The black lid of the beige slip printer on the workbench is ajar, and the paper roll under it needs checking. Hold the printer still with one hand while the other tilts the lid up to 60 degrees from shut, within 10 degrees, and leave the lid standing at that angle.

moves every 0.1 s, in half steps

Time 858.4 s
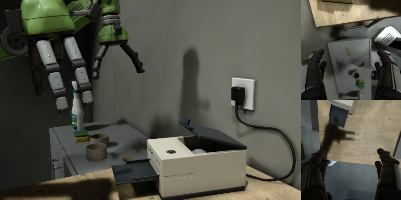C510 R463518365508599511554504416126t518426647i518574647m482574647r482426647e387485371 L473517481512599494406509469126t518574647i518426647m482426647r482574647e397491479

R496498500 L496498498t500499500m500502500r500498500
Lt500498499m500504500r500496500
Lt500496500m500519505r500494501
Lt500495501m500520505r500493501
Lt500492501m500520504r500492501
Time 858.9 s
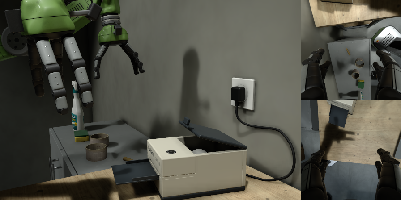C510 R463518365508599511554505416126t518426647i518574647m482574647r482426647e387485371 L473518481512599494406509469126t518570647i518426647m482440650r482568647e397491479

Lt500493501m500520502r500493501
Lt500494500m500520501r500493500
Lt500493500m500520500r500493500
Lt500492500m500520498r500494499
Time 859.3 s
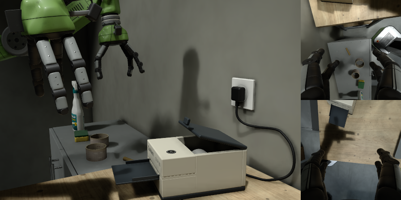C510 R463518365508599511554505416126t518426647i518574647m482574647r482426647e387485371 L473518481512599494406509469119t518561647i518426647m482463652r482559648e397491479

Lt500491500m500519497r500494499
Lt500491499m500519496r500494499
Lm500518495r500494499
Lm500518493
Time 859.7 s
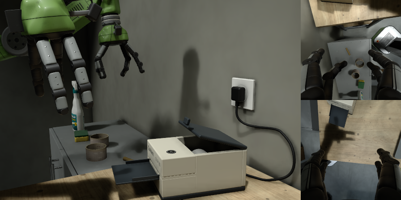C510 R463518365508599511554505416126t518426647i518574647m482574647r482426647e387485371 L473518481512599494406509469108t518550647i518426647m482486648r482551647e397491479

Lm500517493
Lm500517491
Lm500514491
L494496499m500510492
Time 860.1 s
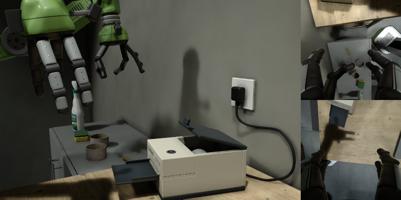C510 R463518365508599511554505416126t518426647i518574647m482574647r482426647e387485371 L473518481512599494406509469107t518549646i518426647m482506638r482550646e397491479

Lm500507493
Lm500505494
Lm500504494
Lm500503494
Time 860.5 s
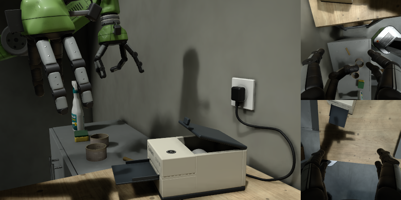C510 R463518365508599511554505416126t518426647i518574647m482574647r482426647e387485371 L473517481512599494406509469107t518549646i518426647m482514630r482549646e397491479

Lm500503494
Rt500494497i500506497m500506497r500494497 Lm500502494
Rt500485491i500516492m500516492r500484492 Lm500502494
Rt500478485i500524486m500524486r500476486 Lm500502494
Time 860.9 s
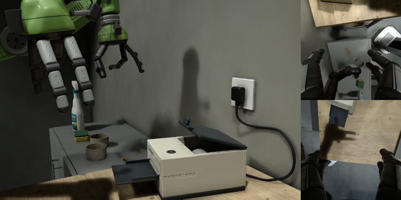C510 R463518365508599511554505416126t518416641i518583642m482583642r482417642e387485371 L473517481512599494406509469107t518549646i518426647m482517622r482549646e397491479

Rt500479483i500523484m500523484r500477484 Lm500502494
Lm500501495
Rt500494494
hold
hold
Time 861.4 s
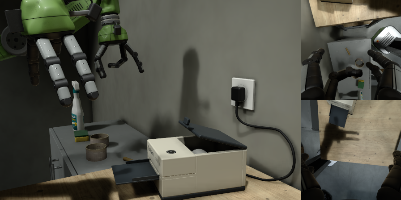C510 R463518365508599511554505416126t518400627i518600630m482600630r482400630e387485371 L473517481512599494406509469107t518549646i518426647m482518616r482549646e397491479

R500502504498492495500t500503503i500498502m500498502r500502502 L499500497500506496500
R502504513497480489500t500504503i500495504m500495504r500505504 L505500496503512490500
R505508521494470481500t500502502i500498502m500498502r500502502 L508502493505520487500
R508510527492462477500t500503501i500495503m500495503r500505503 L512502491505526482500t500499500
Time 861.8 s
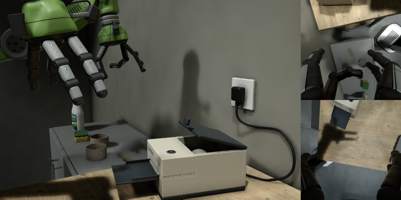C510 R464519367515598510564498423126t518403630i518598632m482598632r482402632e385490372 L475518480517598495404515477107t518549646i518426647m482518616r482549646e397494479

R511516531489454474500t500507505i500489507m500489507r500511507 L515504490507532479500
R513518534486448472500t500501501i500501499m500501499r500499499 L518506487510536478500
R514518537481446472500t500498499 L519506485512536477500
R516516538479446471500 L521506486512536477500
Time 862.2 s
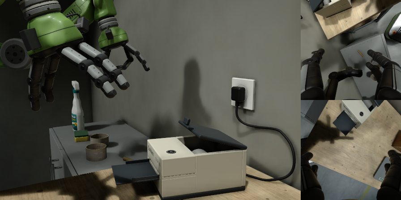C510 R468522375530595508585476453126t518405632i518595634m482595634r482405634e381500377 L479519478531595495405531503107t518548646i518426647m482518616r482549646e396502478

R516520538477446472500 L521506486515538476500
R516520538474446472500 L519506485517538477500
R516518538472446476500 L520506484519538478500
R518520539469448477500 L521508482519538478500e485518494
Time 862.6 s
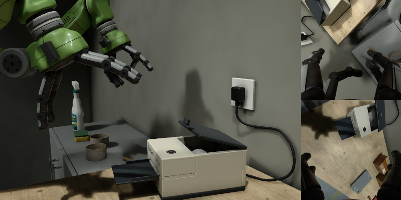C510 R472527383546589506589454497126t518403630i518598632m482598632r482402632e376508381 L485520475544589496416543534106t518548646i518426647m482518616r482549646e394509476

R520522538468448476500e490516510 L521508482520536479500e486518492
R519524537465448477500 L520508484522536480500
R519522537462448477500 L521508482525538479500
R520522538460450478500 L520510479527538480500
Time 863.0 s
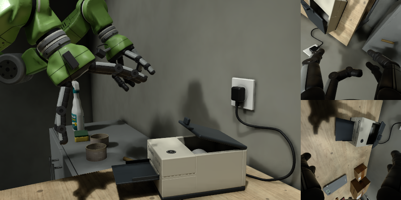C510 R478531391558581504573446543126t518403630i518598632m482598632r482402632e372513385 L491522471556583496436546562106t518548646i518426647m482518616r482549646e391513475

R523524537457450479500 L520512479528538481500
R525524538457450479500 L520510479530536482500
R527526535453450482500 L521510477532536483500
R528528533452450483500 L520512475532538483500
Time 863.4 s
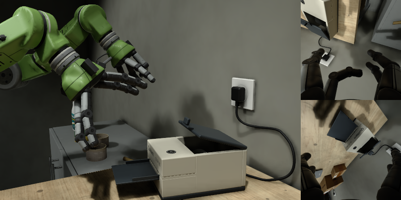C510 R484537400568574502542459581126t518403630i518598632m482598632r482402632e369517389 L496525467565576497462535586106t518548646i518426647m482518616r482549646e389517473

R529528531449452484500 L519512474534538484500
R530530528449454486500 L517514473535536485500
R531530523452456488500 L516514475534532487500
R528526515456462490500 L511512476531528489500
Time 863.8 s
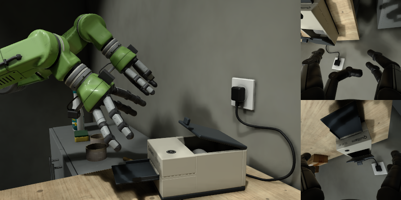C510 R491543406574567501507491599126t518403630i518598632m482598632r482402632e371519391 L501528461572570498490514599106t518548646i518426647m482518616r482549646e387520472

R521522507465470493500 L506508480524524493500
R514514503476480494500 L504506484518518496500
R507506499487490495500 L500502491
L497498496504502497500
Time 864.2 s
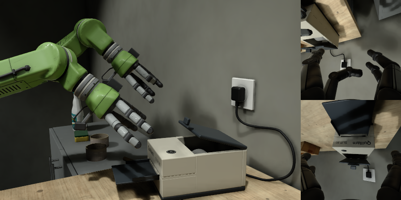C510 R496547407577564500490511599126t518403630i518598632m482598632r482402632e372519392 L502530458574568498503500600106t518548646i518426647m482518616r482549646e387520471

R496498498500500500500
hold
R498500499t500502503i500498501m500498501r500502501 L498500499
R506512501t500505504i500496502m500496502r500504502 L504506493
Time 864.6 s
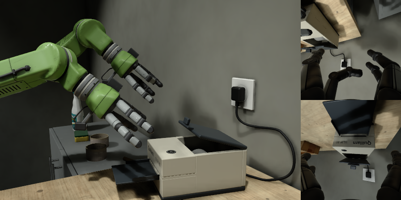C510 R495547407577564500490511599126t518403631i518598632m482598632r482402632e372519392 L502530458574567498503500600106t518548646i518426647m482518616r482549646e387521471

R515524501t500506505i500496502m500496502r500504502 L509512487
R521534502t500507505i500495502m500495502r500505502 L517518477
R525538504i500496503m500496503r500504503 L522526471
R527540505t500504503i500495503m500495503r500505503 L527532467
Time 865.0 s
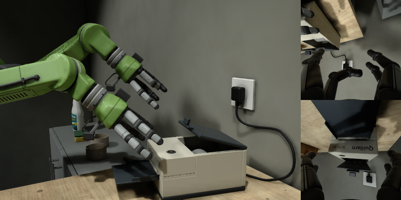C510 R500554408577564500490511599126t518411637i518592635m482592635r482408635e376518393 L506534454574567498503500600106t518548646i518426647m482518616r482549646e390521469

R528540506t500504503i500495504m500495504r500505504 L530536466
R526536507i500494504m500494504r500506504 L528534470
R522530505t500504503i500495504m500495504r500505504 L523530474
R518522505t500504503i500495504m500495504r500505504 L516524479
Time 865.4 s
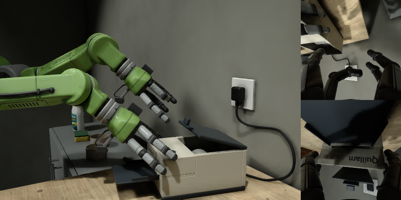C510 R507562410577564500490511599126t518415640i518586639m482586639r482414639e383515394 L513542448574567498503500600106t518548646i518426647m482518616r482549646e394521466

R512514502i500495503m500495503r500505503 L510516485
R504506500t500499499i500498501m500494504r500506504 L505508491
Rt500506503i500489505m500490504r500511505
Rt500520508i500469510m500471509r500532510
